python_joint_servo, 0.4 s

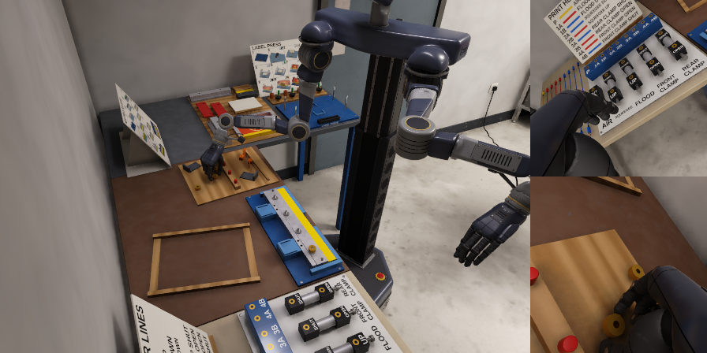R joints 26 14 26 78 26 -71 -62, 436 -434 24, 0 0 -100, 99 10 0, 20, tips 15 22 124, 15 71 126, 6 43 75, -10 40 66, -22 40 59. L joints 26 87 90 72 -54 -107 -115, 401 559 274, 0 0 -100, -92 38 0, 96, tips 15 12 123, 21 -106 124, 4 -106 125, -13 -107 122, -28 -104 102. Torso joints 734. Base. Camera 1257 632 1014, -58 -55 -60, -68 73 -1
right.servo_j([0.449, 0.250, 0.447, 1.355, 0.450, -1.242, -1.082])
right.gripper.move(0.020)
right.move_thumb(0.015, 0.022, 0.124)
right.move_index(0.015, 0.071, 0.126)
right.move_middle(0.006, 0.043, 0.075)
right.move_ring(-0.010, 0.040, 0.066)
right.move_little(-0.022, 0.040, 0.059)
left.servo_j([0.449, 1.513, 1.573, 1.251, -0.944, -1.862, -2.014])
left.gripper.move(0.096)
left.move_thumb(0.015, 0.012, 0.123)
left.move_index(0.021, -0.106, 0.124)
left.move_middle(0.004, -0.106, 0.125)
left.move_ring(-0.013, -0.107, 0.122)
left.move_little(-0.028, -0.104, 0.102)
torso.move(0.734)
base.move(0.000, 0.000, 0.000)

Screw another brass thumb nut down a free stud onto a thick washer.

right.servo_j([0.448, 0.250, 0.447, 1.356, 0.449, -1.243, -1.082])
right.gripper.move(0.010)
right.move_thumb(0.015, 0.029, 0.124)
right.move_index(0.015, 0.062, 0.126)
right.move_little(-0.021, 0.039, 0.058)
